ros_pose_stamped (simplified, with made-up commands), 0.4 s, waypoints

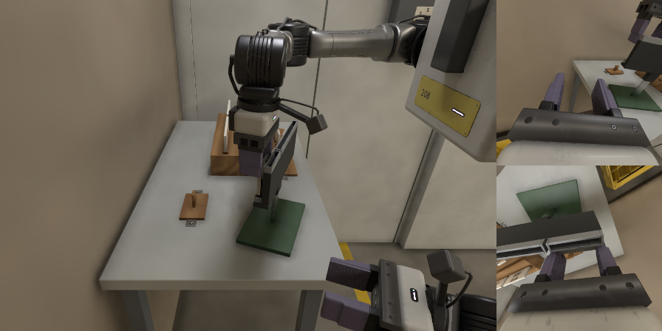R 495 147 208, 1 -1 -100, 34 94 0, 51. L 399 367 143, 94 -35 1, -35 -94 0, 48. Base. Camera 523 624 474, -3 -87 -50, -100 2 2
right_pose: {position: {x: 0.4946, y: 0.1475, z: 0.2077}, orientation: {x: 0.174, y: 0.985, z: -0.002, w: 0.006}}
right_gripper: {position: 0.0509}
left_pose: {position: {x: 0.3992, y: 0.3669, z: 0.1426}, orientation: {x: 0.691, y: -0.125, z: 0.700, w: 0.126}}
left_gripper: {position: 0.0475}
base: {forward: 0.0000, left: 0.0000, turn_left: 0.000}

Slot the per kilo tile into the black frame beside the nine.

right_pose: {position: {x: 0.4952, y: 0.1479, z: 0.1982}, orientation: {x: 0.174, y: 0.985, z: -0.002, w: 0.007}}
right_gripper: {position: 0.0409}
left_pose: {position: {x: 0.3992, y: 0.3670, z: 0.1426}, orientation: {x: 0.691, y: -0.126, z: 0.701, w: 0.126}}
